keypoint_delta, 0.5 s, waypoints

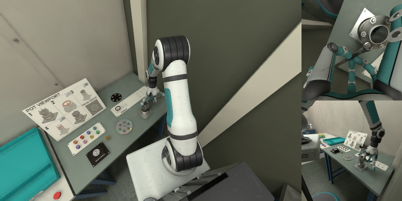R 20 770 577, 5 99 -13, -36 14 92, 8, tips 0 -12 132, 110 -36 130, 7 10 132, -7 10 132, -110 -36 130. Camera 885, 0 80 60, 100 0 0

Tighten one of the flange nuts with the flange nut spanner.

R510500488480501503497499491t500503498i502499498m499498499r501498499l498500498
